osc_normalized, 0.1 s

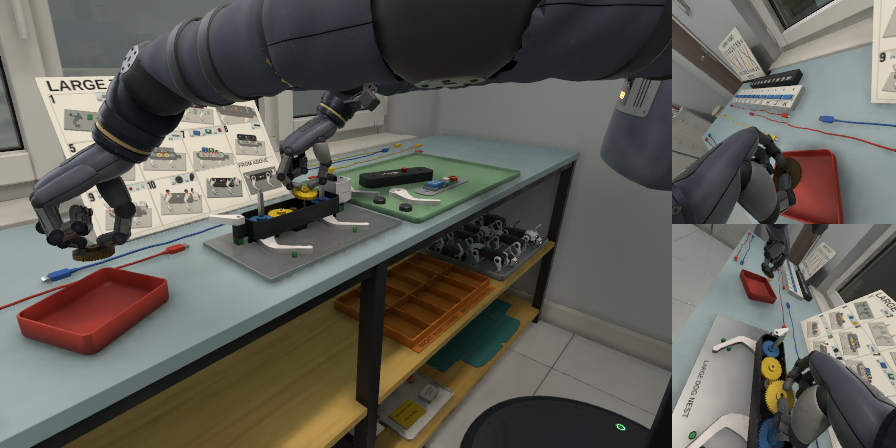R 607 -24 793, 0 0 -100, 79 61 0, 3, tips 17 34 107, 18 59 108, 6 45 63, -10 43 56, -22 42 51. L 740 326 806, 0 0 -100, -88 -48 0, 3, tips 17 -33 107, 18 -59 108, 7 -44 68, -10 -41 60, -22 -40 55. Base. Camera 337 670 1024, 27 -89 -37, -96 -29 2

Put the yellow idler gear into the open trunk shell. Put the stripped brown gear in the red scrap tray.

[0.000, 0.000, 0.000, 0.000, 0.000, 0.000, 1.00, 0.000, 0.000, 0.000, 0.000, 0.000, 0.000, 0.000, 0.000, 0.000, 0.000, 0.000, 0.000, 0.000, 0.000, 0.000, 0.007, 0.021, -0.010, -0.002, -0.001, 0.021, 0.99, 0.000, 0.000, 0.000, 0.000, 0.000, 0.000, 0.000, 0.000, 0.000, 0.000, 0.000, 0.000, 0.000, 0.000, 0.000, 0.000, 0.000, 0.000]
